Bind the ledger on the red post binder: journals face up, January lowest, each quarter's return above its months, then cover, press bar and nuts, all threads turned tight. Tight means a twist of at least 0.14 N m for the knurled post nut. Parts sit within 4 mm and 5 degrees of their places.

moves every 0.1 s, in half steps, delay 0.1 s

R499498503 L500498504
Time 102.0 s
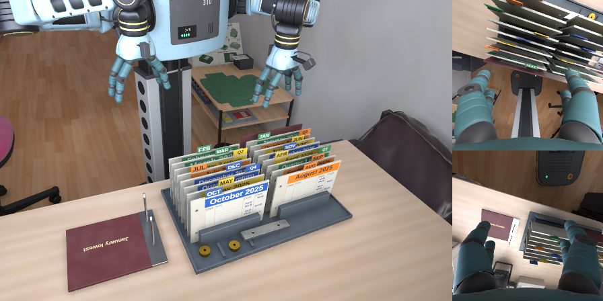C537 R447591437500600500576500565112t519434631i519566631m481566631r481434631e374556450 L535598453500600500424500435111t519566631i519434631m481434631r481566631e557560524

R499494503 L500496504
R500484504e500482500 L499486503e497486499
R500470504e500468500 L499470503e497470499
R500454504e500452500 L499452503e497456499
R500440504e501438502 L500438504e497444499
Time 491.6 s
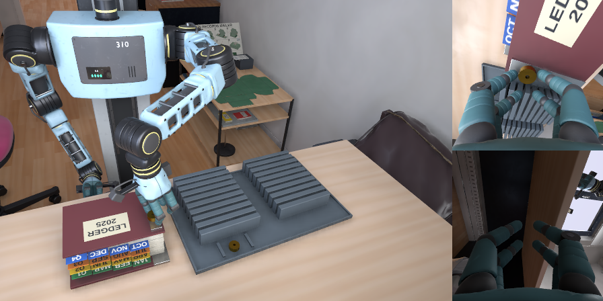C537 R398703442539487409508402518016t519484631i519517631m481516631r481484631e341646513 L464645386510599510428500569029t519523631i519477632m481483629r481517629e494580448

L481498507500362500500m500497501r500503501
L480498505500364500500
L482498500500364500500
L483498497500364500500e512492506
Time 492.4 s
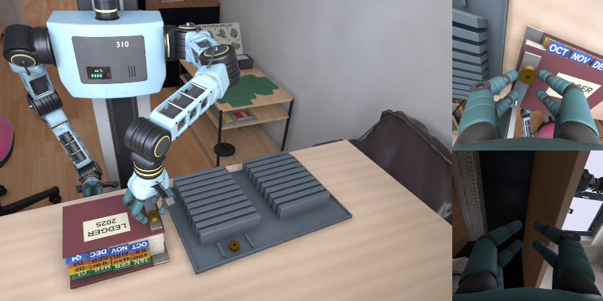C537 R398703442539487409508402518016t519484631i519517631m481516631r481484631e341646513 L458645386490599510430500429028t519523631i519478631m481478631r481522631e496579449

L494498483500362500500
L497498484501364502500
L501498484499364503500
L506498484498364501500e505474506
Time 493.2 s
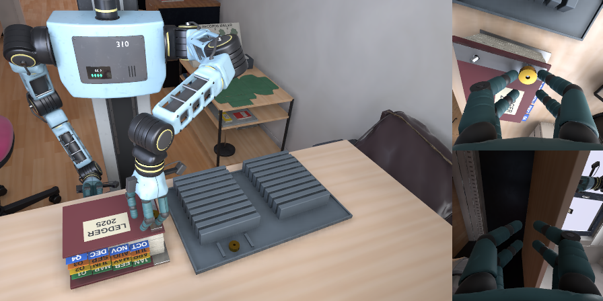C537 R398703442539487409508402518016t519484631i519517631m481516631r481484631e341646513 L458645380490599490570500429028t519523631i519478631m481478631r481522631e499573451

L516498497500370500500
L513498498498406501500
L507498501498448501500
hold
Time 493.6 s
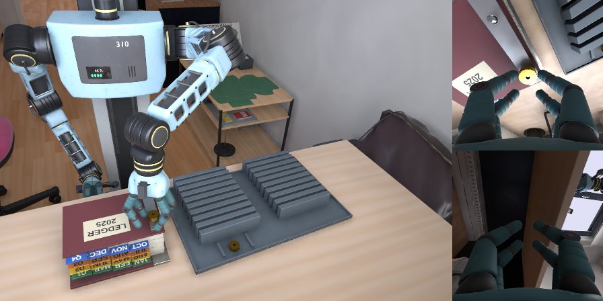C537 R398703442539487409508402518016t519484631i519517631m481516631r481484631e341646513 L461645378499599486600500492028t519523631i519478631m481478631r481522631e496569451

hold
L501500502500498500500
hold
hold
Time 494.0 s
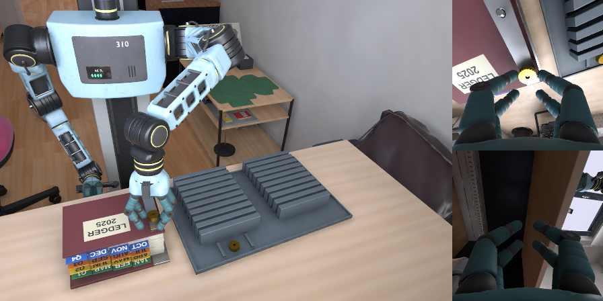C537 R398703442539487409508402518016t519484631i519517631m481516631r481484631e341646513 L461645378500599485600500501028t519523631i519478631m481478631r481522631e496569451

L498498501500508500500t499494500i500504500m500505500r500495500
L496498502500516500500
L496498502500528500500t500494500i500504500m500505500r500495500
L493498503500544500500t500500499i500499500m500505500r500495500
L488498503500570500500m500505500r500495500
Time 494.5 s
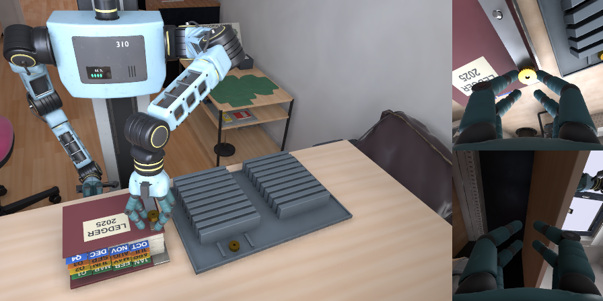C537 R398703442539487409508402518016t519484631i519517631m481516631r481484631e341646513 L461645378499599486600500494023t519519632i519480631m481482631r481518631e497569451

L486500507500598500500t500493498i500508498m500507498r500493498
L485500510500616500500t500487496i500516494m500512494r500488494
L486500513500626500500t500484495i500521492m500516492r500484492
L487500515500628500500
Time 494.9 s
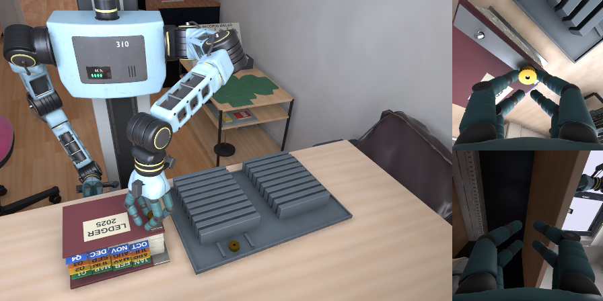C537 R398703442539487409508402518016t519484631i519517631m481516631r481484631e341646513 L459645379493599488586500448020t519518631i519481631m481489630r481511630e498572451

L488498517500630500500m500508496r500492496
L492498520500630500500
L494498520498630501500
L497498521498630501500
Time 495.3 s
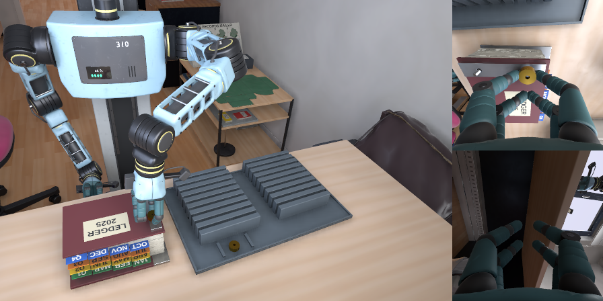C537 R398703442539487409508402518016t519484631i519517631m481516631r481484631e341646513 L457645381487599496529500404019t519517631i519482631m481494627r481506627e499576450

L501498521500630500500e485510492
L506498522500630500500
L509498520500630500500
L510498517500630500500
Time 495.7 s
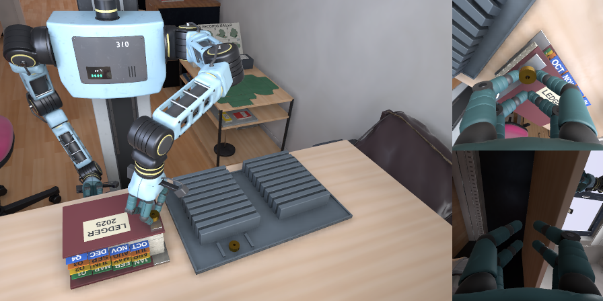C537 R398703442539487409508402518016t519484631i519517631m481516631r481484631e341646513 L457645384487599506457500409019t519517631i519482631m481494627r481506627e497579449

L514498516500626500500
L512498512502606499500
L511498508502584499500
L510498506500568500500
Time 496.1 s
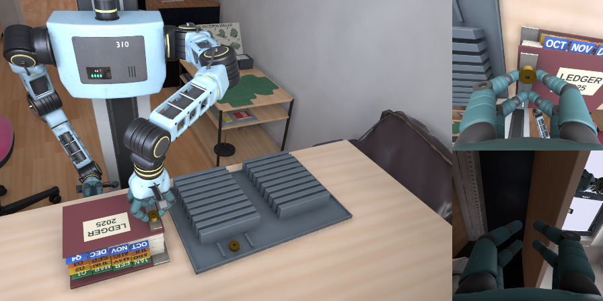C537 R398703442539487409508402518016t519484631i519517631m481516631r481484631e341646513 L459645387494599513409500458019t519517631i519482631m481494627r481506627e495580448

L509498505499560498500
L509498505499556498500
L509498505499554498500
L508498503500554500500
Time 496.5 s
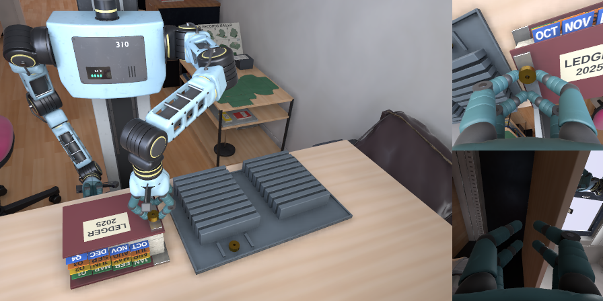C537 R398703442539487409508402518016t519484631i519517631m481516631r481484631e341646513 L461645387499599514400500494019t519517631i519481631m481494627r481506627e494581448

L508498503500554500500
L508498503500544500500
L499498503500496500500
hold
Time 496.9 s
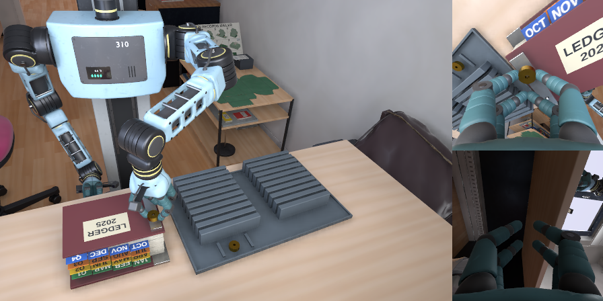C537 R398703442539487409508402518016t519484631i519517631m481516631r481484631e341646513 L462645387503599514403500523019t520517631i519481631m481494627r481506627e494581448

hold
hold
hold
L502498504500508500500
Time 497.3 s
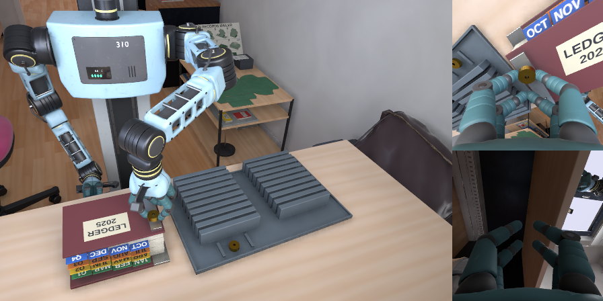C537 R398703442539487409508402518016t519484631i519517631m481516631r481484631e341646513 L462645387502599515401499515019t519517631i519481631m481494627r481506627e494581448

L504498503500516500500
L504498503499520498500
L504498503499520498500i501520492
L504498503499520498500i501520492
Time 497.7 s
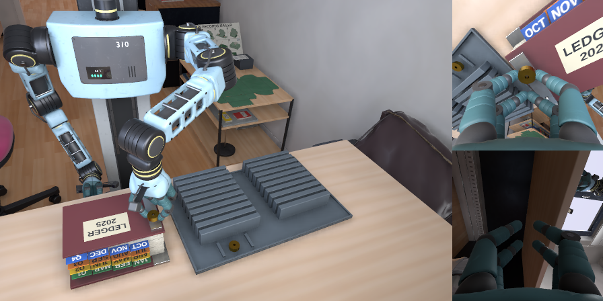C537 R398703442539487409508402518016t519484631i519517631m481516631r481484631e341646513 L462645387503599515402499521019t520517631i519481631m481494627r481506627e493581448

L504498503500520500500i501520492
L499498503500498500500i502520492
Li502520492
Li502520492
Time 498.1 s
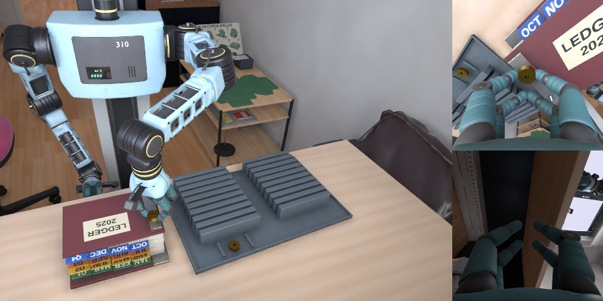C537 R398703442539487409508402518016t519484631i519517631m481516631r481484631e341646513 L462645387504599515404500530020t520517631i519480631m481494627r481506627e493581448

Li502520492
Li502520492
Lt499490496i502515494m500506497r500494497
Lt500497499i501505498m500502499r500498499
Lt500501500i500499500m500499500r500501500
Lt500503500i500497500m500497500r500503500
Lt500505500i500496500m500495500r500505500
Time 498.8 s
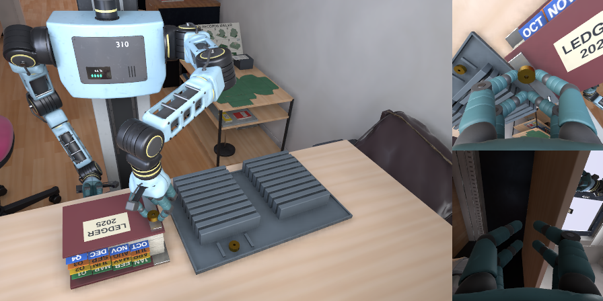C537 R398703442539487409508402518016t519484631i519517631m481516631r481484631e341646513 L462645387504599515403500525022t520517631i519479631m481493627r481507627e493581448

Lt499509500i500492500m500487502r500513502
Lt499506500i500495500m500486503r500514503
Li500499500m500488503r500512503
L501496502i500502500m500492502r500508502
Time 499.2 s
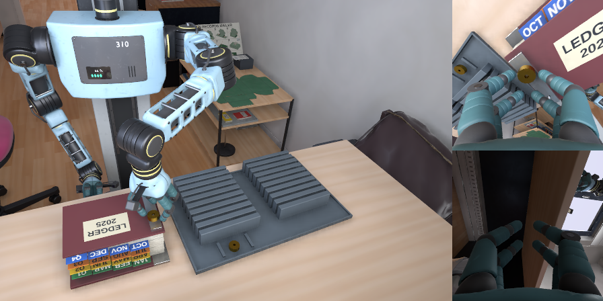C537 R398703442539487409508402518016t519484631i519517631m481516631r481484631e341646513 L462645387504599515403500526036t519525631i519473631m481483629r481517629e493581448

L501474502
L501450502500498500500
L503446501497492499500
L509456500497482499500
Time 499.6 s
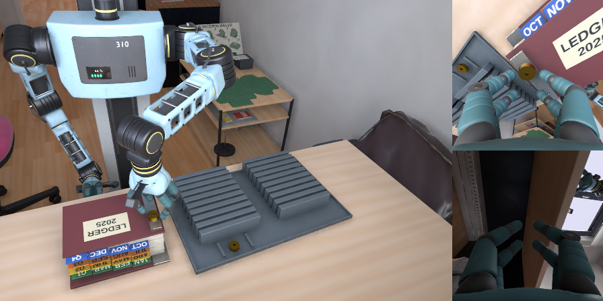C537 R398703442539487409508402518016t519484631i519517631m481516631r481484631e341646513 L462642387504599515403500526034t519525631i519474631m481476631r481524631e493580448

L521474499496458495500m500499500
L535488494493430494500
L549496492490402494500
L559498490488382493500
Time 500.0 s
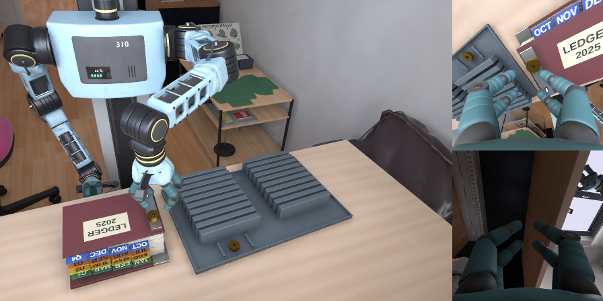C537 R398703442539487409508402518016t519484631i519517631m481516631r481484631e341646513 L465636387503599513400502506034t519525631i519475631m481475631r481524631e495577449

L565498492488370494500
L566498491488366494500
L568498490492364497500
L567498488493364499500e530490521
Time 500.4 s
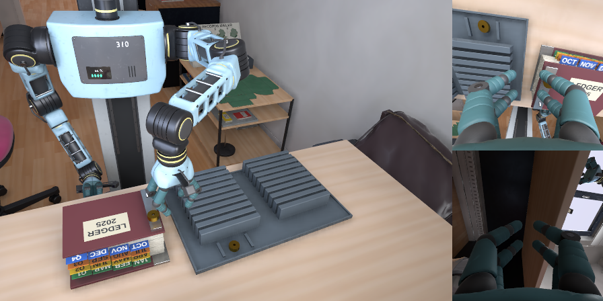C537 R398703442539487409508402518016t519484631i519517631m481516631r481484631e341646513 L475636384499600507420503440034t519525631i519475631m481475631r481524631e502576452

L567500488494362501500
L566500489493362503500
L566498489494362507500
L568498490497362508500
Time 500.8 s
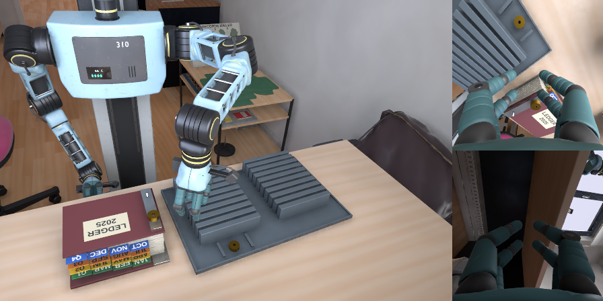C537 R398703442539487409508402518016t519484631i519517631m481516631r481484631e341646513 L486636382496600501485500401034t519525631i519475631m481475631r481524631e507575456

L568498490499364512500
L567500488500364513500
L567504488501364515500
L566514489501364517500
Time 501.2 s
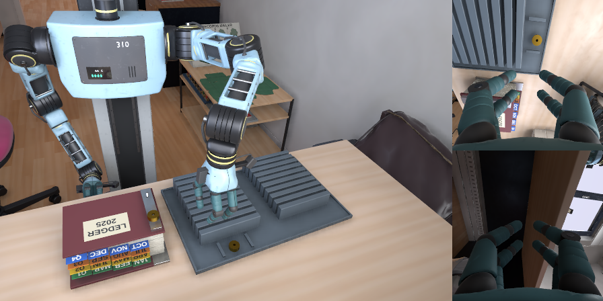C537 R398703442539487409508402518016t519484631i519517631m481516631r481484631e341646513 L497636380491599494559501419034t519525631i519475631m481475631r481524631e512575459

L562538491504372518500
L556562491504386518500
L541564494502414514500
L530552497502440508500
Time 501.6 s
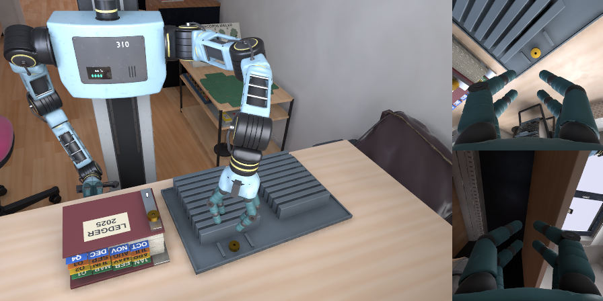C537 R398703442539487409508402518016t519484631i519517631m481516631r481484631e341646513 L507641378488599489597510479034t519525631i519475631m481475631r481524631e514579460

L515530499500468504500
hold
hold
L498500501500498500500
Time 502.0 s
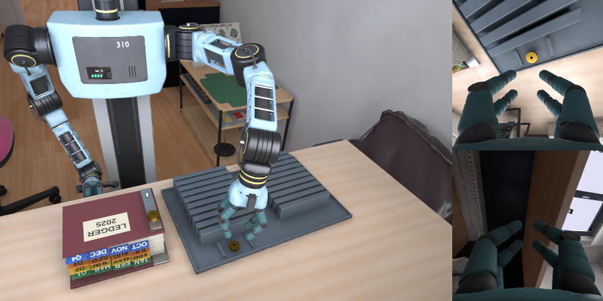C537 R398703442539487409508402518016t519484631i519517631m481516631r481484631e341646513 L511648377487598486599514505034t519525631i519475631m481475631r481524631e515582460

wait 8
L498498501
hold
hold
L496504502
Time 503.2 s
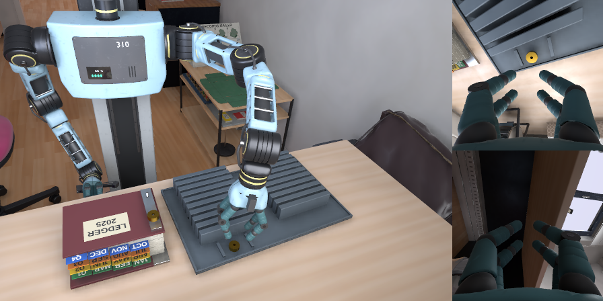C537 R398703442539487409508402518016t519484631i519517631m481516631r481484631e341646513 L511648377487598486599514506034t519525631i519475631m481475631r481524631e515582460

L495512504
L495530504
L497544504497502499500
L497558504e496520495
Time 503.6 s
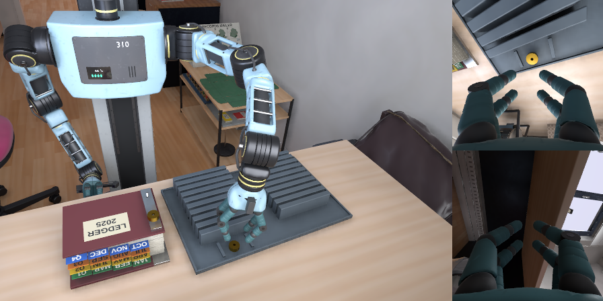C537 R398703442539487409508402518016t519484631i519517631m481516631r481484631e341646513 L511651377487598486599514506034t519525631i519475631m481475631r481524631e515583460

L498564501
L498564501500500500500
L499558503
L499544503
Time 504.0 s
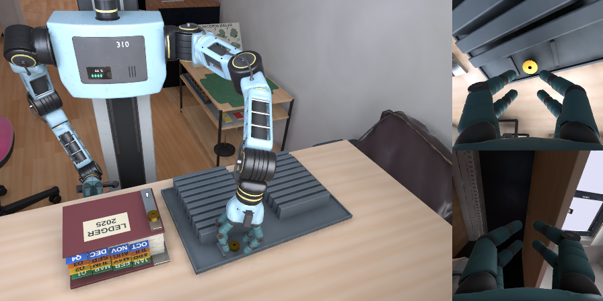C537 R398703442539487409508402518016t519484631i519517631m481516631r481484631e341646513 L511662377487598485599514505034t519525631i519475631m481475631r481524631e514587459

L499528503
L498514501
hold
L498500501
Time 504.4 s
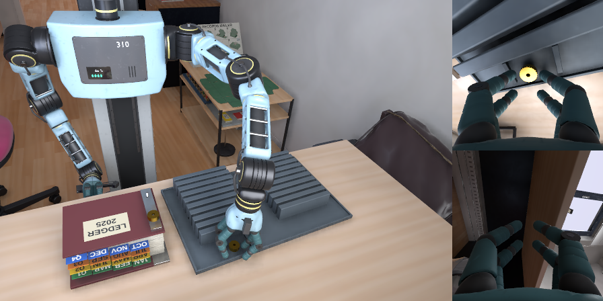C537 R398703442539487409508402518016t519484631i519517631m481516631r481484631e341646513 L511667377487598486599514505034t519525631i519475631m481475631r481524631e513590458

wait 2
Lt500488500i500512500m500511500r500489500
hold
Lt500489500i500511500m500511500r500490500
Lt500499499i500505498m500502499r500498499
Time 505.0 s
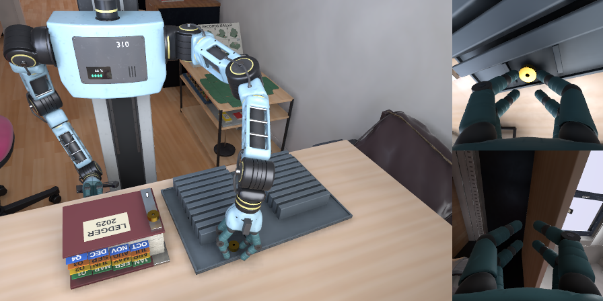C537 R398703442539487409508402518016t519484631i519517631m481516631r481484631e341646513 L511667377487598485599514505022t519519632i519480632m481481631r481518631e512590458

Lt500497498i500510496m500503498r500497498
Lt500497497
L499488503t500491497i500513496m500507498r500493498
L499470503i500511497
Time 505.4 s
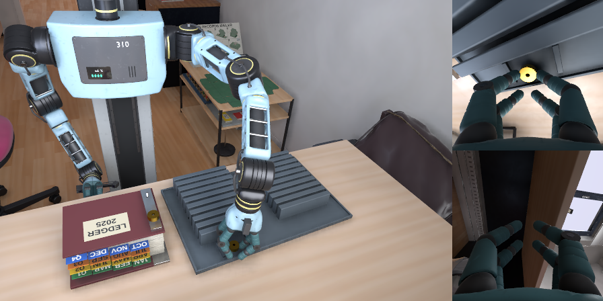C537 R398703442539487409508402518016t519484631i519517631m481516631r481484631e341646513 L511667377487598485599514505022t519520631i519481631m481486629r481513629e512590458

L499434503
L496392502
L482362504500494500500
L455356512500486500500
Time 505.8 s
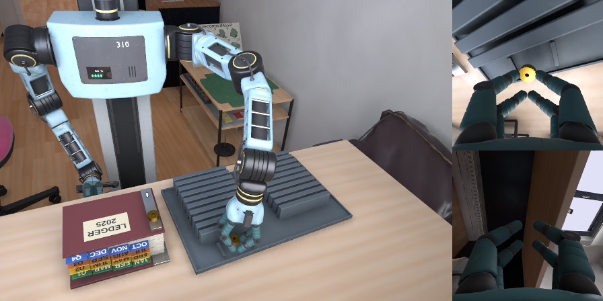C537 R398703442539487409508402518016t519484631i519517631m481516631r481484631e341646513 L511658377487598485599514505021t519518631i519481632m481492628r481508628e514586460

L414378525500476500500
L370416539502462499500
L335452549502452499500t500493498i500513496
L314478555501444502500e473440495
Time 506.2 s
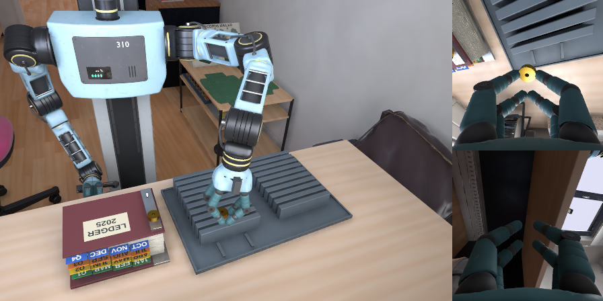C537 R398703442539486409508402518016t519484631i519517631m481516631r481484631e341646513 L500638380489598483598513517021t519518631i519481632m481492628r481508628e517574464

L315492554501446502500
L336496551501452502500
L375500539501464502500
L420500527499476503500
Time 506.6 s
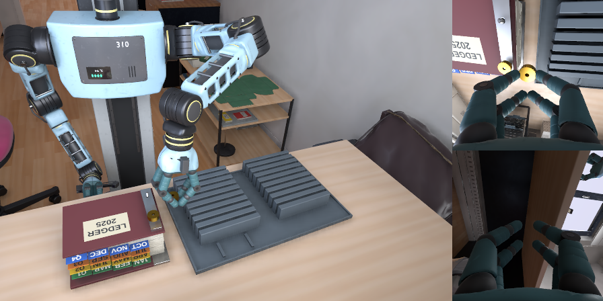C537 R398703442539487409508402518016t519484631i519517631m481516631r481484631e341646513 L471635388495598481588513545021t519518631i519481632m481492628r481508628e512564462

L457500516
L482500509501494502500
L494500505501498502500
hold
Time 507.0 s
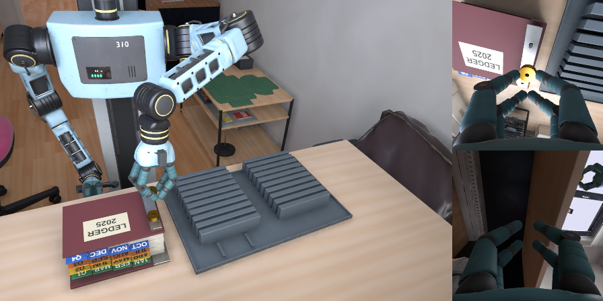C537 R398703442539487409508402518016t519484631i519517631m481516631r481484631e341646513 L461635391497598480583514554021t519518631i519481632m481492628r481508628e508562460

hold
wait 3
L494500510500502500500
L487502519500506500500
L478512533500510500500
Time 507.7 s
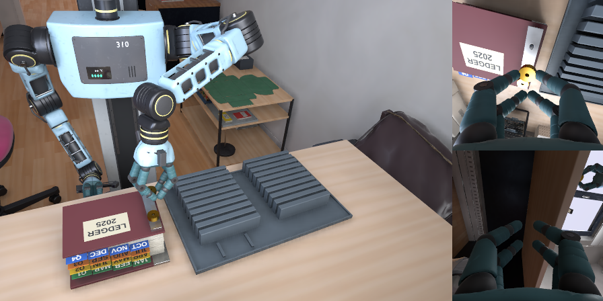C537 R398703442539487409508402518016t519484631i519517631m481516631r481484631e341646513 L461636391496598481583514554021t519518631i519481632m481492628r481508628e508562461

L474522539500512500500
L480524532500510500500
L487518519
L494516510
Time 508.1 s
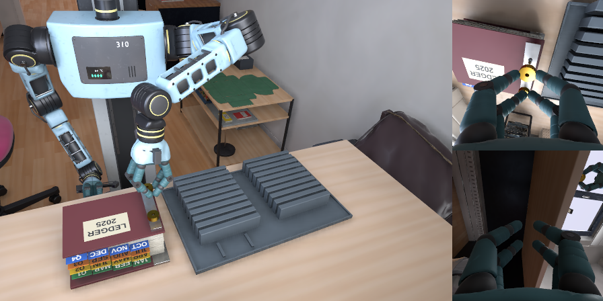C537 R398703442539487409508402518016t519484631i519517631m481516631r481484631e341646513 L457638396495598481586514549021t519518631i519481632m481492628r481508628e509562461

L496518506
L497518504
L499516503
hold
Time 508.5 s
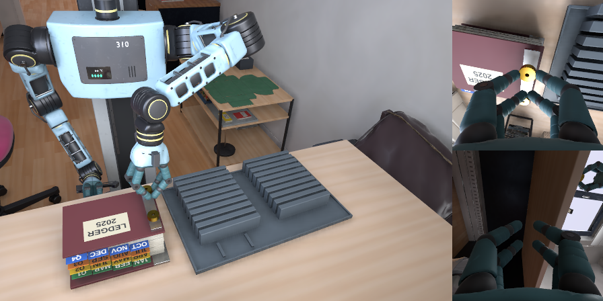C537 R398703442539487409508402518016t519484631i519517631m481516631r481484631e341646513 L456642398495598481586514548021t519518631i519481632m481492628r481508628e509563461

hold
hold
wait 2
L498500501500508500500
L496500500500522500500
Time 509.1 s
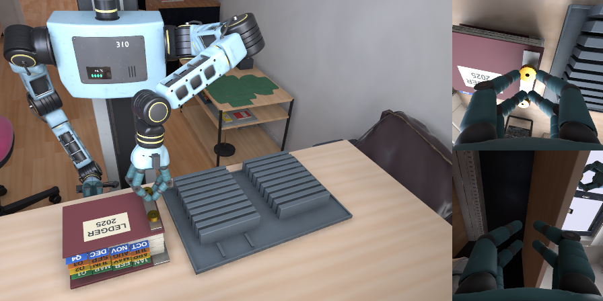C537 R398703442539487409508402518016t519484631i519517631m481516631r481484631e341646513 L456643398495598481586514548021t519518631i519481632m481492628r481508628e509563460

L492500497500560500500
L485500496500600500500
L480500496500630500500
L478500500500642500500
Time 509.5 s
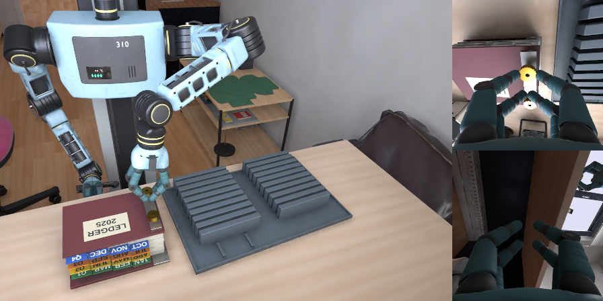C537 R398703442539487409508402518016t519484631i519517631m481516631r481484631e341646513 L455643397490598484596514523021t519518631i519481632m481492628r481508628e510566460

L478500504498646501500
L479500508498648501500e483534477
L479500512498648501500e475526476
L483500515498648501500
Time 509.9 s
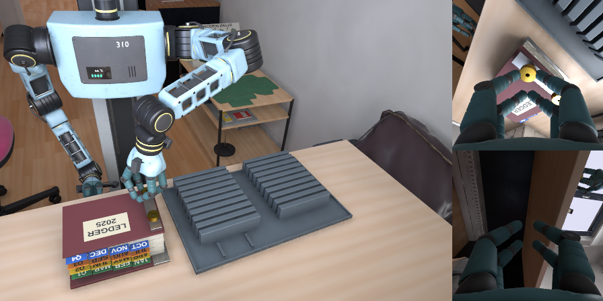C537 R398703442539487409508402518016t519484631i519517631m481516631r481484631e341646513 L452643397481598496583514446021t519518631i519481632m481492628r481508628e509573457

L484500518498648501500
L490500520500648500500
L492500521500648500500
L497500521500648500500
